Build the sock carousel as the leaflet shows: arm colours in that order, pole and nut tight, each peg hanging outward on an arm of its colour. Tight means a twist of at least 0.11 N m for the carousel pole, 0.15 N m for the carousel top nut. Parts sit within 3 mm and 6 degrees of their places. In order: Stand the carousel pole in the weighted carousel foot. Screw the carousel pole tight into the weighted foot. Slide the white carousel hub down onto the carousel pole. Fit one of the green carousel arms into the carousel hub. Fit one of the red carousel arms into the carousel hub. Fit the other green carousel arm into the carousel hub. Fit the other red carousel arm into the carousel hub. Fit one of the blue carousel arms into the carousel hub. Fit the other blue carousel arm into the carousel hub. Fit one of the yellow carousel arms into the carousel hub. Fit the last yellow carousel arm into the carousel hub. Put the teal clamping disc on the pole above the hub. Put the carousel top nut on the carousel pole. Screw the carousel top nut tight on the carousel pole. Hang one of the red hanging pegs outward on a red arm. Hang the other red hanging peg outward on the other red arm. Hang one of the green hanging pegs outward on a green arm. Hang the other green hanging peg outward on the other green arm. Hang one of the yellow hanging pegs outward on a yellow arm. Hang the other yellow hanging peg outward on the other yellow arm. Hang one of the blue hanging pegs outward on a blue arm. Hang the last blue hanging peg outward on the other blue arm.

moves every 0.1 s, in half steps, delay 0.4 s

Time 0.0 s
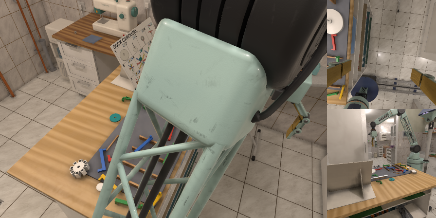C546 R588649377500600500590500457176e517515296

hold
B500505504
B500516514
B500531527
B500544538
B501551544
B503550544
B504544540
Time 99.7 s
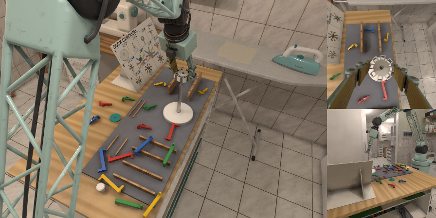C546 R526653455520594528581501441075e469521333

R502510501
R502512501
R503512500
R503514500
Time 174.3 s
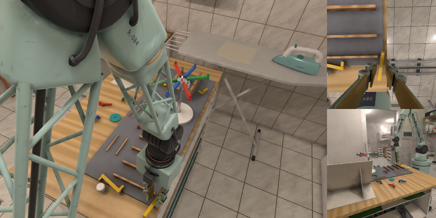C546 R498706336494599490583499444029e477512310

hold
hold
R500500500500500500471
hold
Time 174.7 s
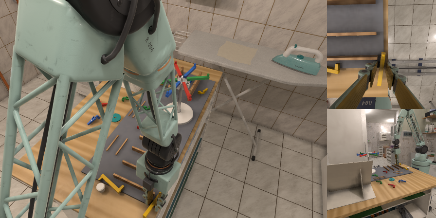C546 R497713335494599489583499444029e482516316

hold
hold
hold
hold
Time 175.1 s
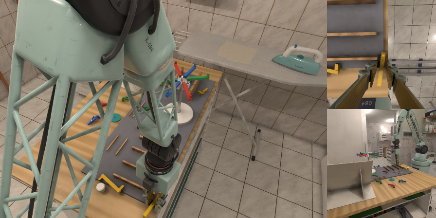C546 R498713335494599490583499444029e482516316

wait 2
R503460512501496498500
R505422529504488498500
R505408549506480495500
R508420575509472495500
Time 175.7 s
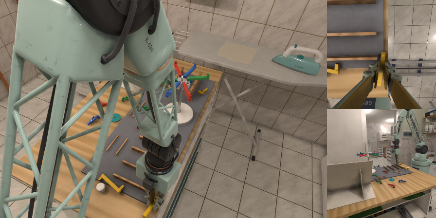C546 R498713335494599490583499444012e482516316

R507416589511466496500
R508410597512462497500
R506406600512462497500
R506406603511462496500
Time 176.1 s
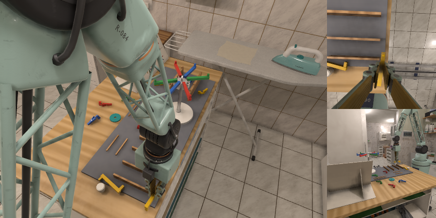C546 R499700341498600493587498452012e471509305

R509412606511462496500
R511418610510462497500
R512424613506460499500
R511426617506460499500
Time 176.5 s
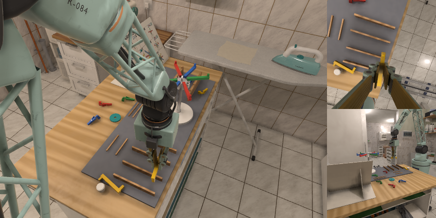C546 R500680361503600499597497477012e460505296

R510432621504460498500
R510438624504460498500
R511450630503458500500
R511456630500456500500
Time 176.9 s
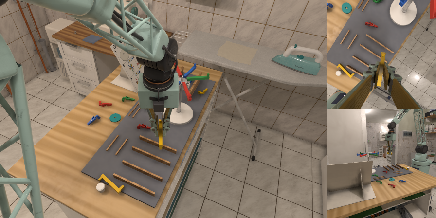C546 R502661385505600505600495506012e457504297

R510468634499456502500
R510478637499458502500
R514490639500458503500
R512498638500456503500
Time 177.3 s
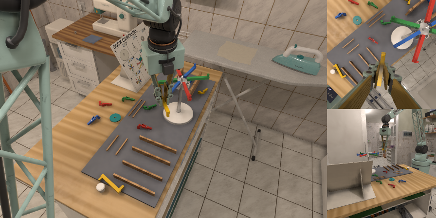C546 R504647411504600506593494536012e460509310

R511508633502458501500
R509522619502464501500
R507548586504474501500
R504570554504484501500
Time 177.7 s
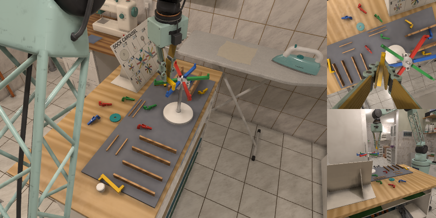C546 R506641436501600502580498561012e466520333

R500552523507492501500
hold
R500498497
hold
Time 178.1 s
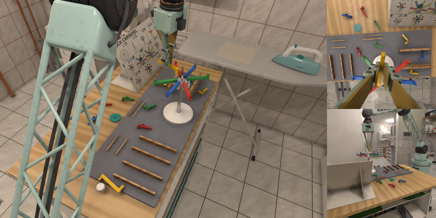C546 R508643463499600499559501581012e472537355

hold
hold
R500502500
hold
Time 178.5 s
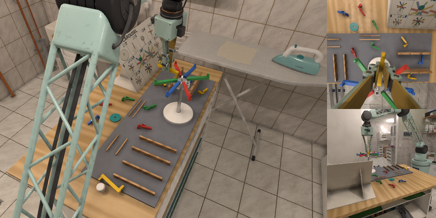C546 R509651467498600502555499584012e472538357

R500502500
hold
hold
hold
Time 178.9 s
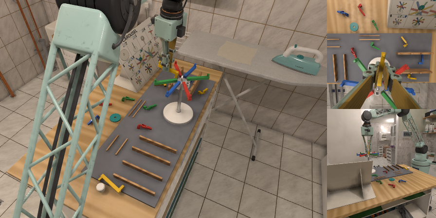C546 R509652467498600502555499584012e473538357

R500502500
R500506500
R502508501502500501500
R502510501
R500510500
R499510502
R499508502
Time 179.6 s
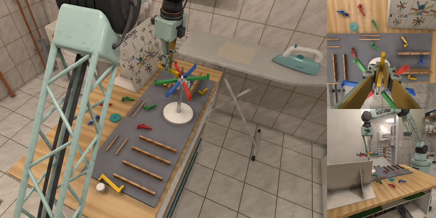C546 R509653467498600502555499584012e473539357

R500510500
R500510500
R500510500
R500510500
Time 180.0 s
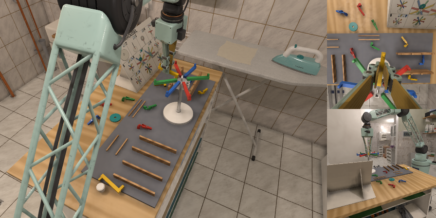C546 R509655467498600503555499584012e473539357

R500512500
R500512500
R500512500
R500514500502500501500
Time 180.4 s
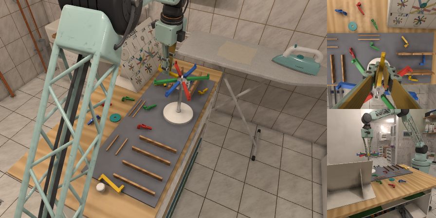C546 R509657467498600503555499584012e473539358

hold
hold
hold
R500500500500500500500
